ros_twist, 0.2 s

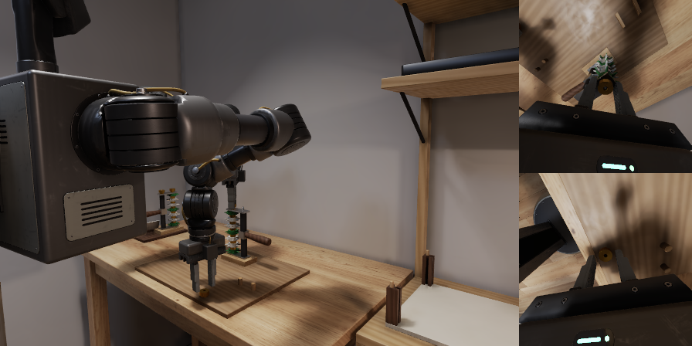R 352 -106 45, 0 0 -100, 96 -27 0, 36. L 606 -10 196, 0 0 -100, 88 48 0, 31. Base. Camera -258 -667 418, 84 53 -11, 53 -84 -2

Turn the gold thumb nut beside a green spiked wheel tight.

right_twist: {linear: {x: 0.000, y: 0.000, z: 0.000}, angular: {x: 0.00, y: 0.00, z: 0.00}}
right_gripper: {position: 0.036}
left_twist: {linear: {x: 0.000, y: 0.000, z: 0.000}, angular: {x: 0.00, y: 0.00, z: -1.29}}
left_gripper: {position: 0.022}
cmd_vel: {linear: {x: 0.000, y: 0.000}, angular: {z: 0.00}}
